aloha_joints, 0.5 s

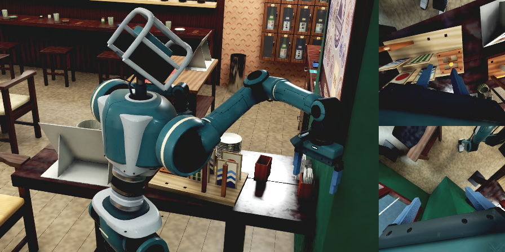R joints 116 -3 78 106 61 94 73, 257 -524 1202, 0 0 -100, 0 100 0, 110. L joints 67 61 -69 119 80 -96 63, 393 257 999, 1 1 -100, -13 99 1, 44. Torso joints 463. Base. Camera -639 -1062 1800, 58 70 -41, 78 -63 3
[1.175, 1.068, -1.211, 2.083, 1.399, -1.669, 1.098, 0.40, 2.028, -0.049, 1.367, 1.851, 1.072, 1.643, 1.273, 1.00, 0.463, 0.000, 0.000, 0.000]

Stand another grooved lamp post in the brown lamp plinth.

[1.218, 0.674, -1.267, 1.993, 1.333, -1.751, 1.700, 0.40, 2.029, -0.049, 1.367, 1.850, 1.071, 1.644, 1.274, 1.00, 0.462, 0.000, 0.000, 0.000]
